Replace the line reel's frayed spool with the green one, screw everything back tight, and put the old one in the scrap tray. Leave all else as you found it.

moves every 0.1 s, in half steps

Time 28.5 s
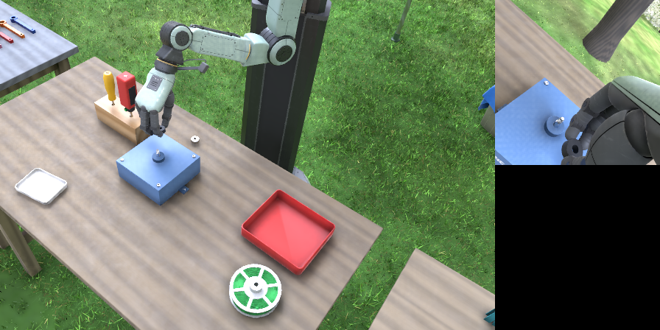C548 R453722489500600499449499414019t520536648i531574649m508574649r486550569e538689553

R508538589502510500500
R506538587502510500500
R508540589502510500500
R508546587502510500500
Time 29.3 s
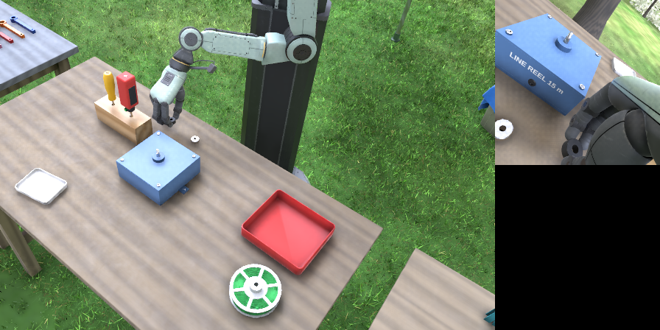C548 R455744521500600499440499420019t520536648i531574649m508574649r486551568e555688555

R500516502
R500500500
Rt500513496m500494498r500501500
hold
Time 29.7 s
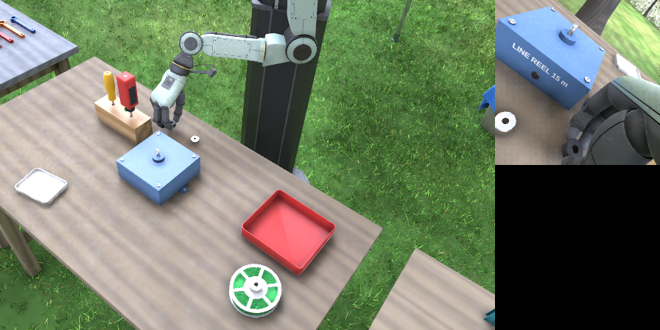C548 R455746521500600500440500420019t519536648i531574649m508574649r486551568e555688555

hold
R500512500
R500524502
R500524502
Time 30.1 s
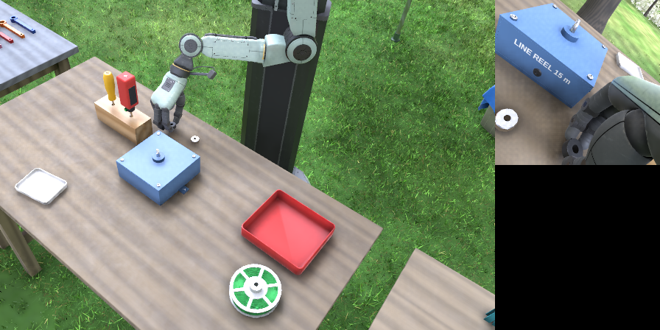C548 R455749521500600500440500420019t519537648i531574649m508575650r486552568e555688555

R498514502t501510497i499495498m500495498
R500508500t500503499i500498499m500498499
R500504500t500499500i500501500m500501500
hold
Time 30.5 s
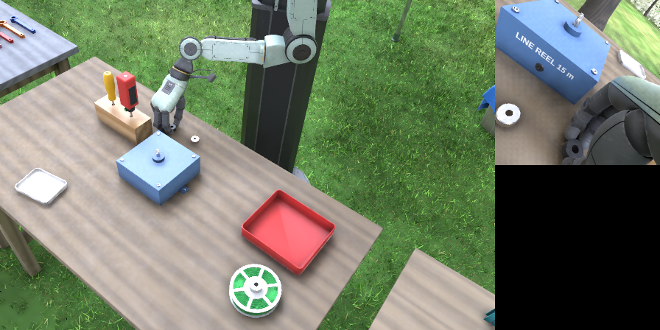C548 R455751521500600500440500420021t519535648i531575649m508575649r486552568e555688555

Ri500501500m500501500
R500500500t500499500i500501500m500501500
Rt500497500i500503500m500503500
Rt500492500i500508500m500509500r500498503
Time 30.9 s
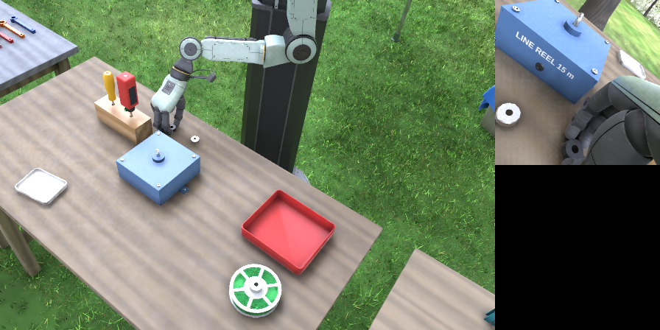C548 R455751521500600500440500420024t519534648i531577650m508577650r486552568e555688555

Rt501492500i500509500m500509500r500499506
Rt501495500m500506500r500499506
Rr500499507
Ri499501500r500499506
